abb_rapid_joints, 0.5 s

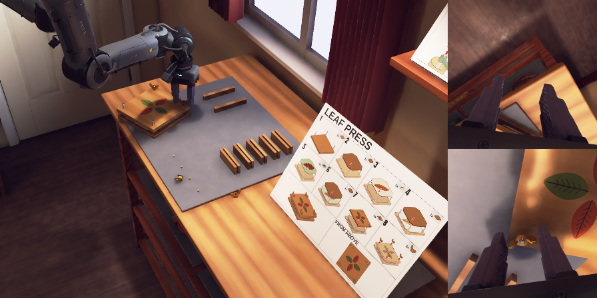R joints 2 -8 -34 77 41 -81 -55, 377 -26 70, -1 0 -100, -75 67 0, 39. L joints -37 28 -41 122 28 -76 -20, 117 151 109, 0 0 -100, 65 76 0, 46. Torso joints 766. Base. Camera -77 -1310 1024, 32 69 -65, 91 -42 1
T_ROB_R: MoveAbsJ [2.0,-8.5,-34.0,76.6,41.2,-81.2,-54.6], vmax, fine, tool0;
T_ROB_R: g_MoveTo 39.4;
T_ROB_L: MoveAbsJ [-36.7,27.8,-41.4,122.1,28.2,-76.1,-20.2], vmax, fine, tool0;
T_ROB_L: g_MoveTo 45.6;
Set_torso [765.7];
Set_base [0.0,0.0,0.0];

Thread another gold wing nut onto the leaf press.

T_ROB_R: MoveAbsJ [2.2,-7.3,-35.6,78.5,42.4,-83.1,-54.4], vmax, fine, tool0;
T_ROB_R: g_MoveTo 46.4;
T_ROB_L: MoveAbsJ [-36.6,27.8,-41.5,122.1,28.3,-76.1,-20.2], vmax, fine, tool0;
Set_base [-0.1,0.1,0.0];
